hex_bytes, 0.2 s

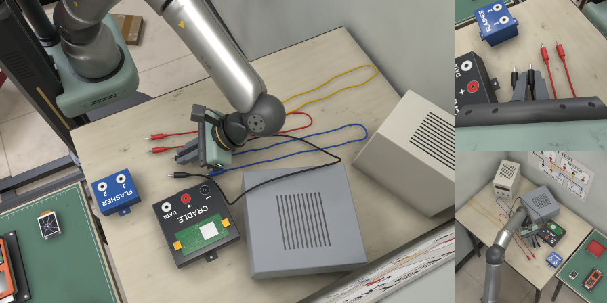R -86 725 332, -71 71 -4, -5 0 100, 11. Base. Camera 757, 1 90 43, 100 -1 0

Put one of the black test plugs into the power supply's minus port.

87C81C6AC800800800FFF800800800
